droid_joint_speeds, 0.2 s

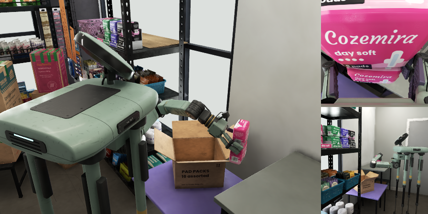R joints -12 90 65 135 109 58 -41, 411 -468 1033, 0 -88 -48, -100 1 0, 89. Torso joints 602. Base. Camera -613 -627 1641, 81 43 -40, 46 -89 -2

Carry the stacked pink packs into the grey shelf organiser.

[-0.57, -0.09, -0.51, 0.23, -0.94, 0.03, 0.65, 0.30, 0.000, 0.000, 0.000, 0.00]
